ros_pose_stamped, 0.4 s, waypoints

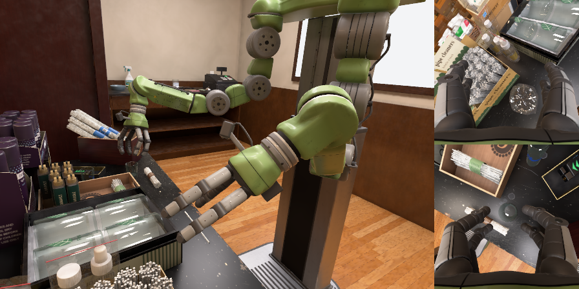R 575 -314 105, 24 28 -93, 49 -86 -14, 54, tips 18 -35 147, 18 35 146, -18 35 146, -18 -35 147. L 610 316 213, 72 -28 -64, -63 -64 -43, 126, tips 18 74 147, 18 -74 147, -18 -74 147, -18 74 147. Camera 760 623 441, -49 -82 -31, -86 50 5
right_pose: {position: {x: 0.5753, y: -0.3141, z: 0.1054}, orientation: {x: -0.952, y: -0.242, z: -0.153, w: 0.110}}
right_gripper: {position: 0.0539}
right_thumb: {thumb_x: 0.0184, thumb_y: -0.0352, thumb_z: 0.1466}
right_index: {index_x: 0.0184, index_y: 0.0347, index_z: 0.1464}
right_middle: {middle_x: -0.0184, middle_y: 0.0347, middle_z: 0.1464}
right_ring: {ring_x: -0.0184, ring_y: -0.0348, ring_z: 0.1468}
left_pose: {position: {x: 0.6096, y: 0.3165, z: 0.2128}, orientation: {x: -0.802, y: 0.421, z: -0.421, w: 0.048}}
left_gripper: {position: 0.1261}
left_thumb: {thumb_x: 0.0184, thumb_y: 0.0740, thumb_z: 0.1466}
left_index: {index_x: 0.0184, index_y: -0.0741, index_z: 0.1465}
left_middle: {middle_x: -0.0184, middle_y: -0.0741, middle_z: 0.1465}
left_ring: {ring_x: -0.0184, ring_y: 0.0741, ring_z: 0.1465}

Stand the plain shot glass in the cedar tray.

right_pose: {position: {x: 0.5751, y: -0.3147, z: 0.1005}, orientation: {x: -0.952, y: -0.242, z: -0.153, w: 0.110}}
right_gripper: {position: 0.0545}
right_thumb: {thumb_x: 0.0184, thumb_y: -0.0354, thumb_z: 0.1466}
right_index: {index_x: 0.0184, index_y: 0.0354, index_z: 0.1462}
right_middle: {middle_x: -0.0184, middle_y: 0.0354, middle_z: 0.1462}
right_ring: {ring_x: -0.0184, ring_y: -0.0351, ring_z: 0.1462}
left_pose: {position: {x: 0.6099, y: 0.3165, z: 0.2085}, orientation: {x: -0.802, y: 0.422, z: -0.421, w: 0.048}}
